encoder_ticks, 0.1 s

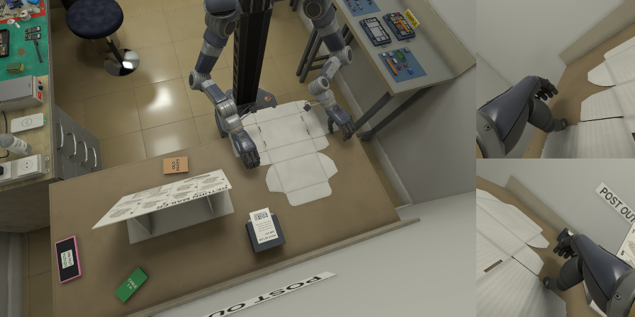R joints 63 28 -66 101 29 -44 -1, 588 -220 33, 49 11 -86, 85 18 50, 59, tips 17 10 124, 21 84 126, 4 84 125, -12 85 122, -28 87 109. L joints 45 42 -85 102 -22 -76 71, 585 194 34, 50 19 -85, -80 -29 -53, 59, tips 15 -10 125, 21 -84 125, 4 -84 125, -12 -85 122, -28 -87 110. Torso joints 528. Base. Camera 898 -409 983, -33 13 -94, 29 96 3
2766,2372,1292,3201,2376,1549,2040,59,17,10,124,21,84,126,4,84,125,-12,85,122,-28,87,109,2563,2525,1076,3207,1800,1184,2857,59,15,-10,125,21,-84,125,4,-84,125,-12,-85,122,-28,-87,110,528,0,0,2048

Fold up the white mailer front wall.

2763,2377,1294,3201,2379,1543,2042,71,13,-2,123,21,84,125,4,84,125,-12,85,122,-27,87,110,2560,2527,1078,3207,1804,1181,2854,70,13,0,124,21,-85,126,4,-85,125,-12,-85,122,-27,-87,110,528,0,0,2048
